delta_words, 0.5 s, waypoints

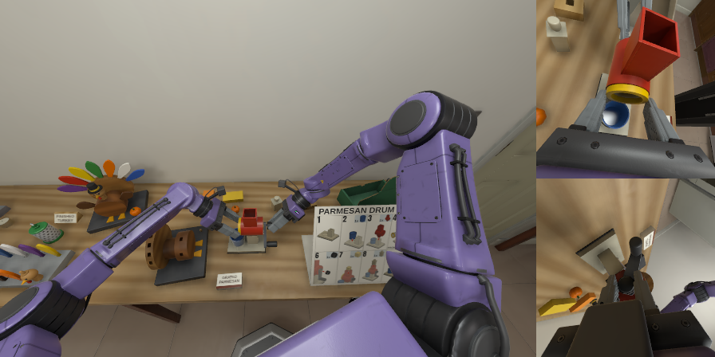R 17 573 334, -70 63 -34, 2 -46 -89, 27. L -113 575 330, 71 70 -10, 3 -17 -98, 59. Base. Camera 1547, 0 71 71, 100 0 0

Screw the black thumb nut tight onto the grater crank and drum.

R left 3 down 1 tipnear 16 close 8 L right 1 down 1 near 1 tipaway 18 close 10 B500500500
